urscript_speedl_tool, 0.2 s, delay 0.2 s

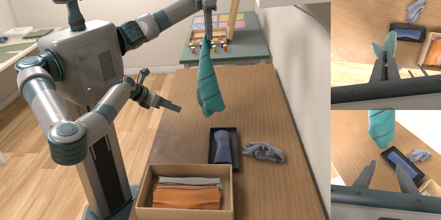R -51 638 1129, 62 64 44, 58 0 -82, 58. L 134 415 1303, 0 100 0, 10 0 -99, 8. Base. Camera 895, -7 50 86, 99 13 0

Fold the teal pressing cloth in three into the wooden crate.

speedl(in_tool([-0.002, -0.001, -0.002, 0.00, 0.00, 0.00]), a=5) # right
rq_move(128) # right
speedl(in_tool([-0.010, 0.011, 0.008, 0.00, 0.00, 1.22]), a=5) # left
rq_move(245) # left
set_base([0.000, 0.000, 0.00])
